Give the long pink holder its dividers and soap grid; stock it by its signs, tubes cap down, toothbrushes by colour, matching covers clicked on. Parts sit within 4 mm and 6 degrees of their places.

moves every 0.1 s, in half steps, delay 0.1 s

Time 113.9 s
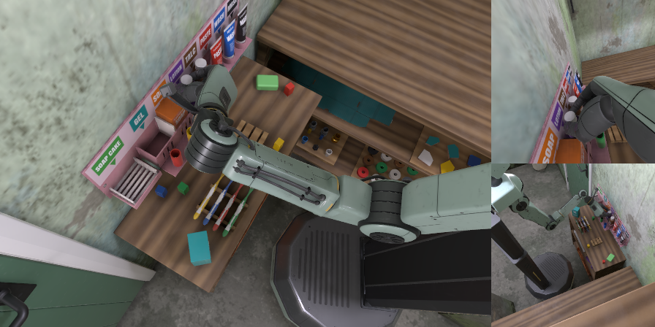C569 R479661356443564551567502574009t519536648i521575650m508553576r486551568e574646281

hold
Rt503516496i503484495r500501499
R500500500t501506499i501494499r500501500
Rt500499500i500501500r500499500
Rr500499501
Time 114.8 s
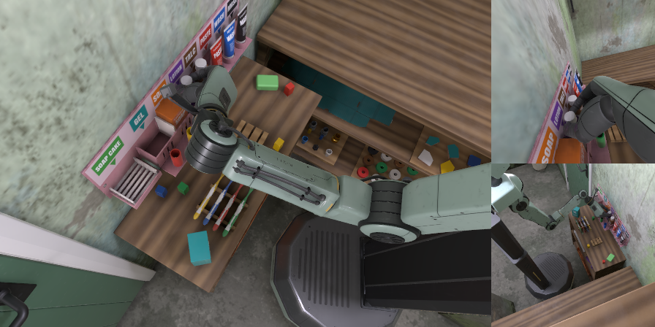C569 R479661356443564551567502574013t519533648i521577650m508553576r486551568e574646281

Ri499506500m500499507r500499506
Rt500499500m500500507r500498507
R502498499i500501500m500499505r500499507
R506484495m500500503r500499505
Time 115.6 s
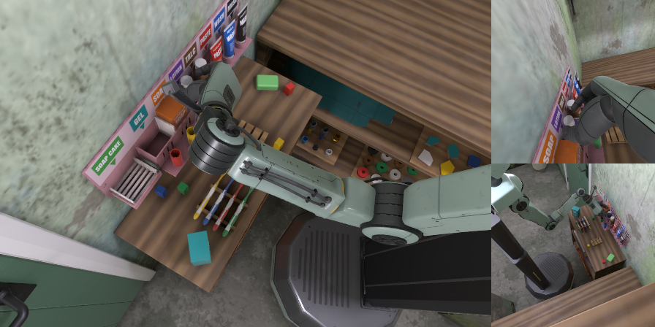C569 R480654352442565549566502575026t519525648i519587650m508552586r486548579e574647280

R485494439496484491500i500507500m500500503
R484514446497486493500
R488524464497490495500
R493518481
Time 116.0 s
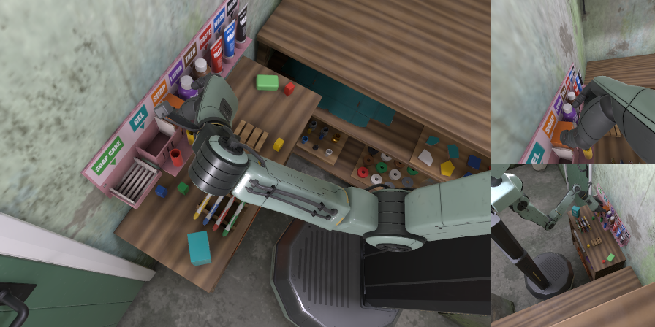C569 R478654340442570541558500581038t519517648i519595650m508552589r486548580e575647277

R498510490499496498500
hold
hold
R500500500
hold
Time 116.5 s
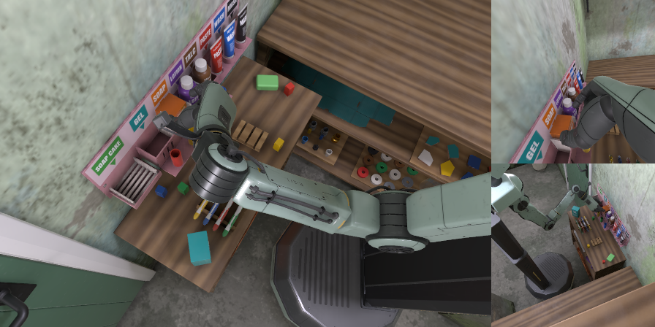C569 R477656338441571540556500583038t519517648i519596650m508552589r486548580e576648276

R500504500
R495520504502500499500
R492538506
R490542507502500499500
R488534508
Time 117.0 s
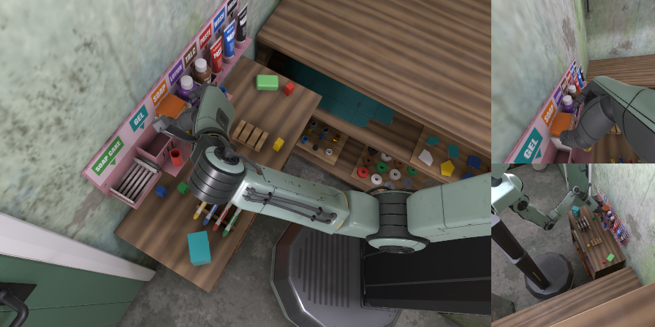C569 R476660339442571540556499583038t519517648i519596650m508552589r486548580e576648277

R490522507
R494512505
R495506503
R496504500
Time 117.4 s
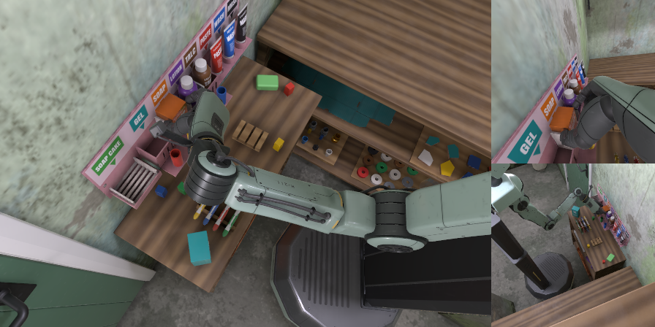C569 R474666340442571541556498583038t519517648i519596650m508552589r486548580e576647277

hold
R498500501
Rt500503500i500498500
Rt500506500i500495500
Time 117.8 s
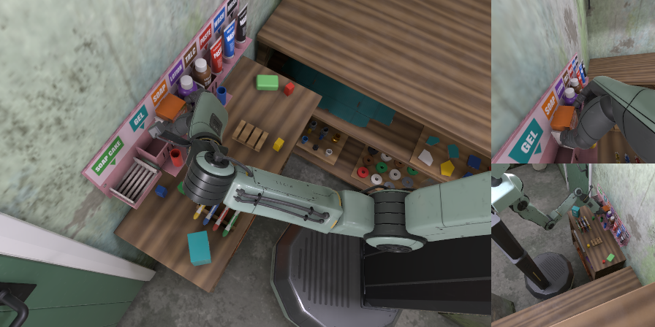C569 R473666341442570541556498583038t519517648i519596650m508552589r486548580e575647277

Ri500495500
Rt500504500i501500500
Rt500502500i500497500
Rt501507499i501491499m500500498r500500497
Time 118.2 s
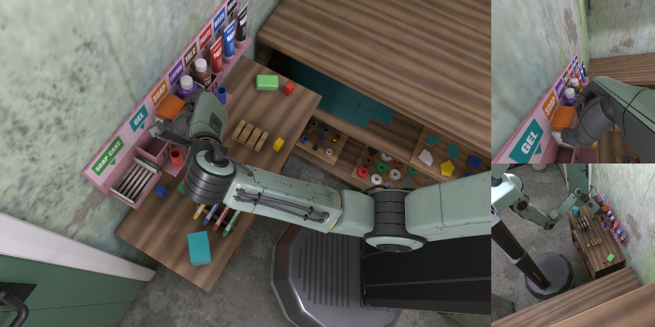C569 R473666341442571541556498583033t519521649i519593650m508552589r486548580e575647277

Rt501512498i501484498m500499496r500500496
Rt501514498i502484498
Rt501515498i502484498m500500496r500500497
R502498499m500500496r500500497
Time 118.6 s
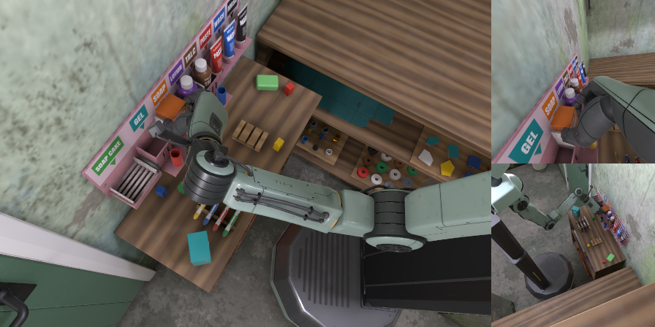C569 R473666341442571541556498583030t519522648i519591650m508552586r486548576e575647277

R502496499m500500496r500500497
R504496498i502484497m500500496r500501497
R504498500m500500496r500501497
R504500500
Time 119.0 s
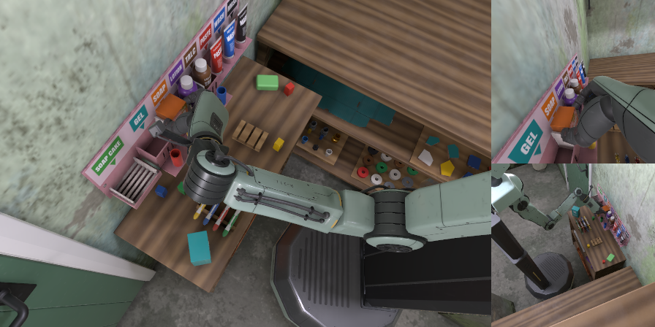C569 R474666341442571541556498583030t519522649i519591650m508552580r486549572e576647277

R502502499m500501497r500501497
R500502500
hold
Rm500501499r500502499
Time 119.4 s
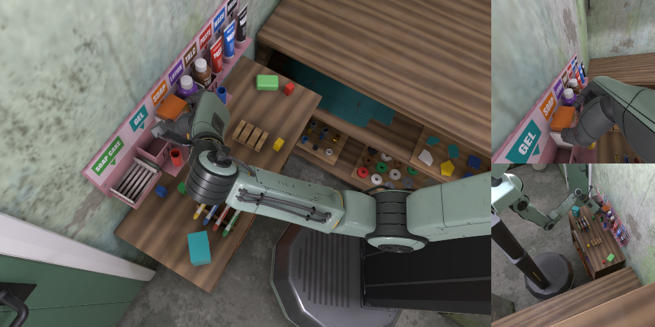C569 R474666341442570541556498583031t519522649i519591650m508553577r486550569e576648277

hold
Rt501512498i502489498r500501499
Rt500504500i500496500r500499500
Rt500499500i499500500m500499501
Ri500501500r500499501
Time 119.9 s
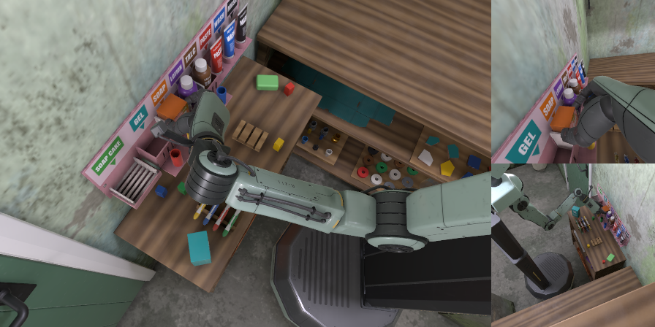C569 R474666341442571541556499583032t520522649i520591650m508554576r486552567e576648277

Rt500499500
Rt500499500
Rt500497500i500502500
Rt500496500i500503500
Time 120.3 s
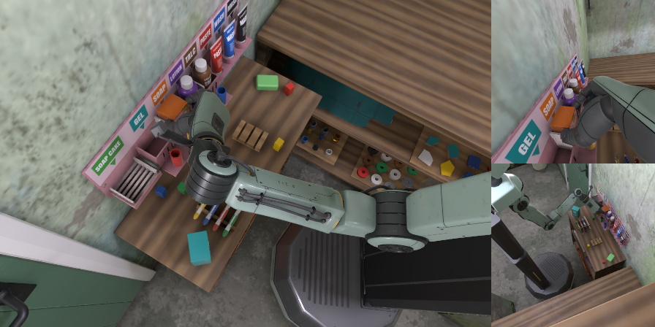C569 R474666341442571541556498583034t520520649i519593650m508553577r486551568e576648277

Rt500497500
Ri500501500m500500501r500499501
R502498499m500499506r500498506
R513484490m500499508r500498507
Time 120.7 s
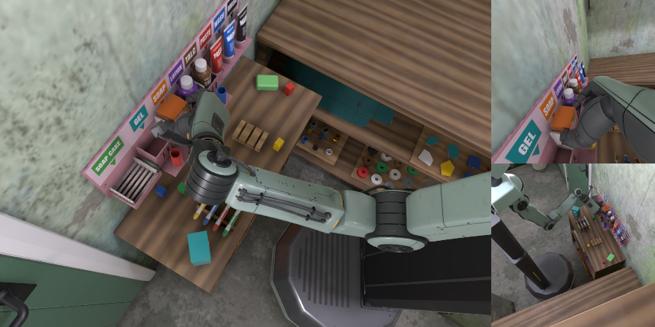C569 R474666341442571541556498583039t519517649i519596650m508553577r486550569e576648277

R525472477t500499500i500502500m500500507r500499507
R530484455500490496500t500495500i500505500m500501506r500500505
R527506435498480492500t500493500i500507500m500501505r500500504
R521528422498474492500
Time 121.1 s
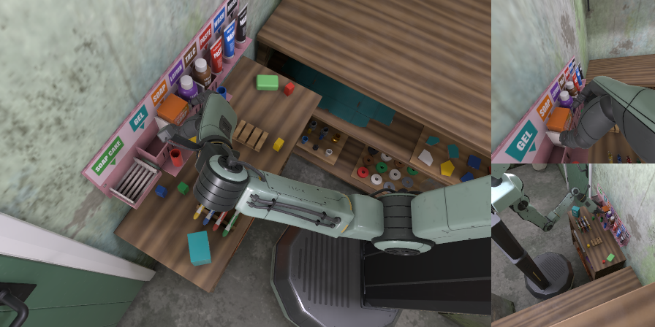C569 R479663335442571539553498585041t520515649i519598650m508552586r487548577e581649275

R517540417498470490500
R514546416498468490500
R511546415496468491500
R511546415495468489500
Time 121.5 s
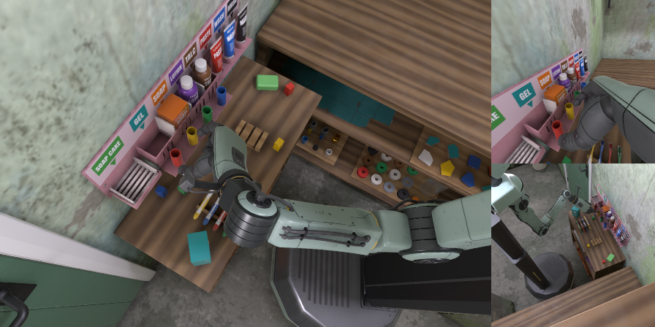C569 R483670316440576525534496594049t520510649i519603650m508553589r487548580e594652272

R513544414495468489500
R513544414496468491500
R512546417496468491500
R511546415498468490500
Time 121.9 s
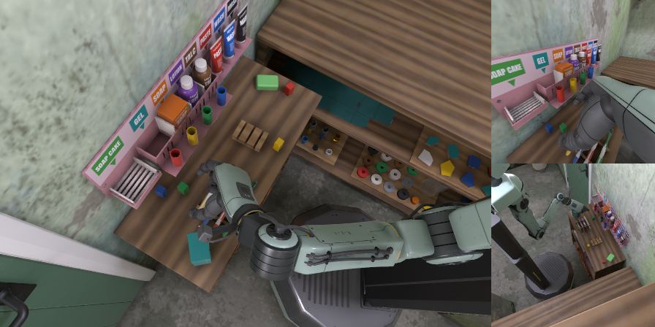C569 R486681297442581509510497599049t519510649i519603650m508553589r487548580e604653271

R512544417497470488500
R508536432496474491500
R505528449495480494500
R504516470497488497500
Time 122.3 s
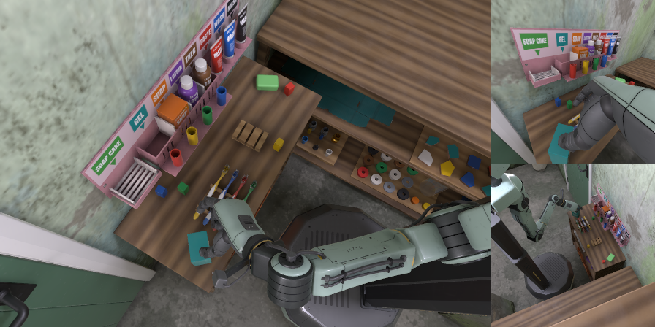C569 R489690279448585495488498599049t519510649i519603650m508553589r487548580e609653272

R501508484499494498500
R502504495
hold
R500500500
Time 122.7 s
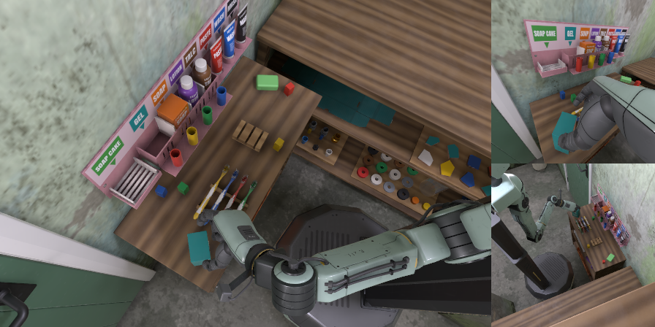C569 R489693274450586491482499598049t519510649i519603650m508553589r487548580e610653272

hold
R498502501
R493522499499498498500
R488542497
R488544497
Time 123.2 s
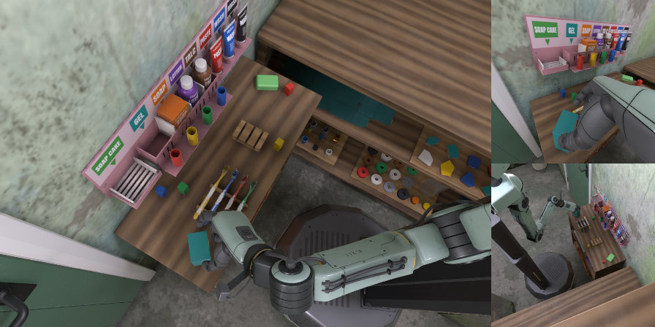C569 R488696273451586490481500598049t520510649i519603650m508553589r487548580e609653272

R490536498t500503500i500498500
R494524501t500506500i500495500
R498510501i500495500
R500504500t500505500i500495500
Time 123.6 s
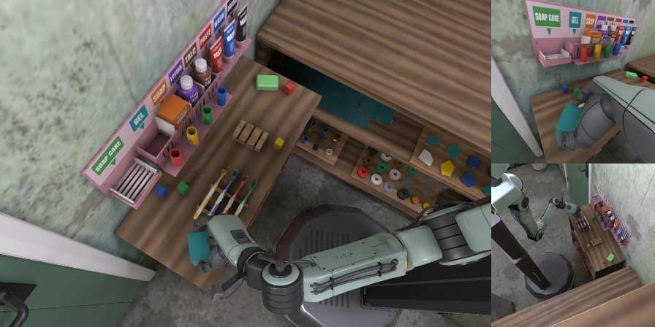C569 R486703273451587491481500598044t520513649i519599650m508553589r487548580e607653272

R499504498t500499500i500495500
R498504501501500497500t500501500i500498500
R500502500t500506500i501495500m500500498r500500499
R500500500500500500500t500511499i501491499m500499496r500500496
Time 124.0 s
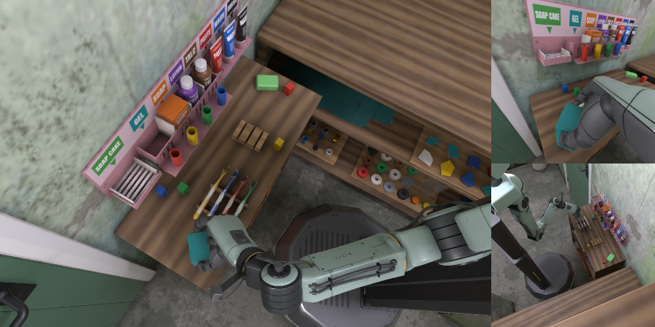C569 R486704273452587491481500598042t520514649i519597650m508553589r487548580e607653272

Rt500512499i501489499
R500494500t500512499i501488499m500500496r500500496
R500468500t500512499i501488499m500500496r500500497
R498440501500502500500t501512499m500500496r500500497
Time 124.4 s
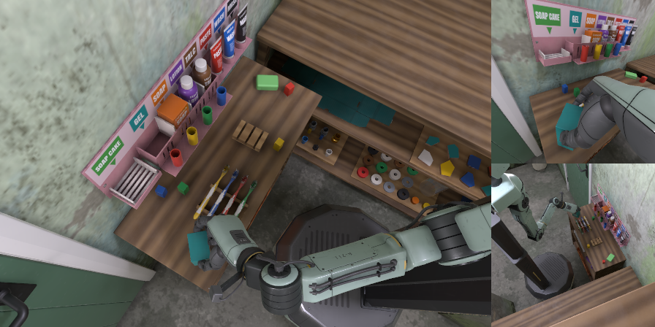C569 R486701273451587491481500598039t519516649i519596650m508552583r487548574e607653272

R492418510500506500500m500500496r500501497
R482408524500510500500
R473408537502514499500m500500496r500501497
R468410546502518499500
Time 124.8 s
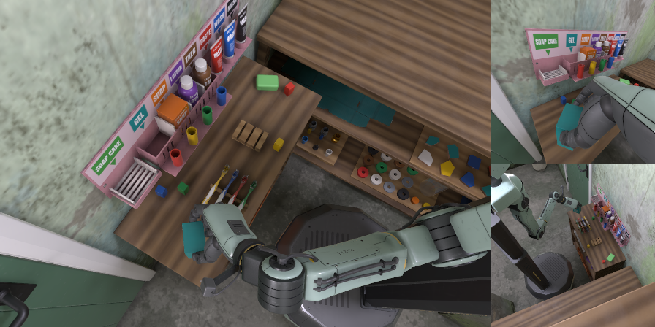C569 R484684277451587493487500599039t519516649i519595650m508552580r486549571e603653271

R467408548503520501500m500501497r500501497
R467408548503520501500
R467410548502520499500
R467412553502522499500m500501500r500502499
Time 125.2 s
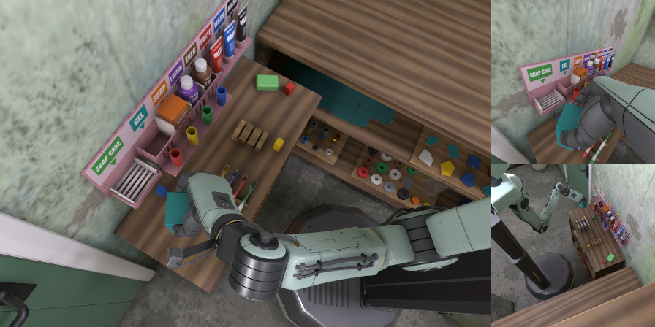C569 R476664288450587502501499600039t519516649i519595650m508553576r486550568e589651269

R468418559503526501500
R469424567503528501500
R472434577500530500500
R475446584498534501500
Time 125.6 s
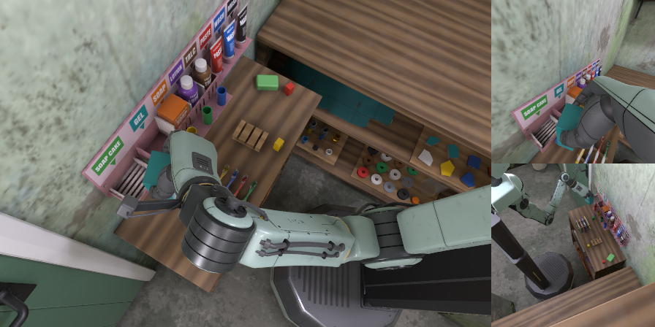C569 R469646302451587512521498598040t519516649i519595650m508554576r486552567e570646269

R478462592498536501500
R480474591498536501500
R480488571500528500500
R479502545501516502500
